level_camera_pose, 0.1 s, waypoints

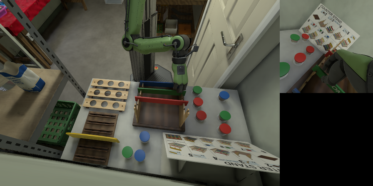R 169 599 394, -2 100 2, 5 2 -100, 16, tips 15 31 124, 24 62 125, 6 62 125, -10 40 66. Base. Camera 741, -5 85 52, 100 6 0
R542650349498600502505502400016t500500500i500500500m500500500r500500500 B500500500

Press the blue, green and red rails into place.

R543652350498600502504502400016t500500499i500501500m501500500r500500499
